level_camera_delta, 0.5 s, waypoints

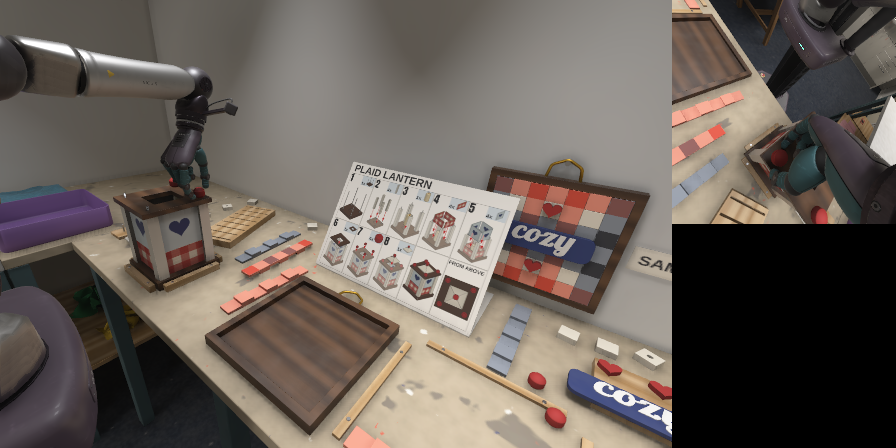R -321 251 729, 8 97 25, -27 26 -93, 22, tips 16 21 124, 16 73 125, 7 43 69, -10 43 59, -21 39 54. Base. Camera 466, 2 41 91, 100 -4 0

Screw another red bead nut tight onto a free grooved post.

R499481500500483501499t499500500i499500501m499500505r500498505l500500504 B500500500
